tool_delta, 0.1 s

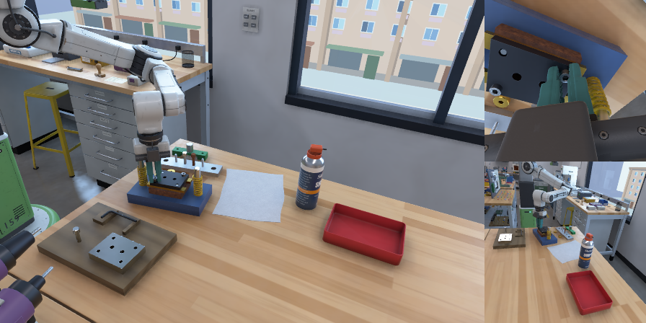R -237 578 858, 0 100 0, -95 0 -32, 11. Base. Camera 667, 2 51 86, 100 -4 0

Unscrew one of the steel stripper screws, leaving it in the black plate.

R501500499499501438495 B500500500
